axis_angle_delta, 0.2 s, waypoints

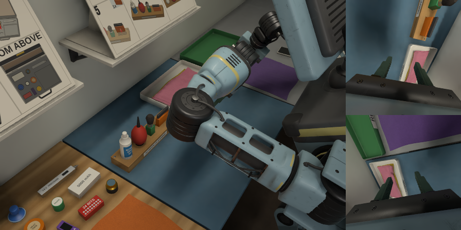R 511 -280 908, 44 -1 -90, -90 0 -44, 60. L 508 -34 907, 45 0 -89, 89 1 45, 60. Base. Camera 152 754 1574, 40 -63 -66, -83 -55 3

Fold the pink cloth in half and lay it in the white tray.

right position: -2.1 -0.3 1.2; rotation: 0.03 1.00 0.00 3.2
left position: -2.1 0.4 1.2; rotation: 0.00 1.00 0.00 2.5
base: 0.0 0.0 0.0
